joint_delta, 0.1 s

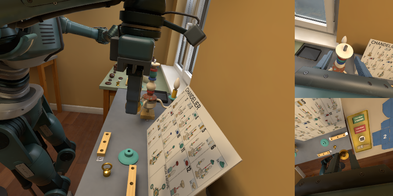R joints 106 85 -87 103 -84 109 -143, 368 -464 345, -1 0 -100, -32 -95 0, 29. L joints 77 29 -79 115 29 -79 -110, 542 29 308, 81 -20 -56, -25 -97 -1, 68. Torso joints 465. Base. Camera 307 -727 483, 29 86 -42, 96 -26 12

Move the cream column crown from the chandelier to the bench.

R500500500500500500500471 L503491501471504516489500 B500500500
